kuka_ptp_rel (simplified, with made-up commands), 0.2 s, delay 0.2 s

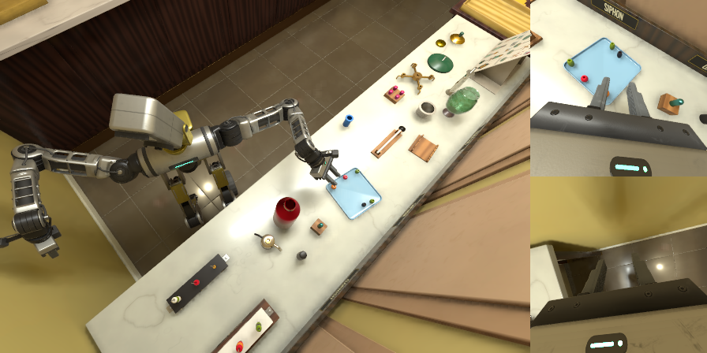R joints 58 122 -36 121 -86 99 78, 236 -530 970, 13 -39 -91, -95 -31 0, 45. L joints 122 100 -98 119 -127 84 55, 401 549 959, 60 51 -62, 65 -76 0, 32. Torso joints 241. Base. Camera 618 96 1905, -33 18 -92, 41 91 4

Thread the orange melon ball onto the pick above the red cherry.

L: PTP_REL {A1 -2.30, A2 1.93, A3 -3.59, A4 -0.04, A5 -3.56, A6 -4.88, A7 2.28}
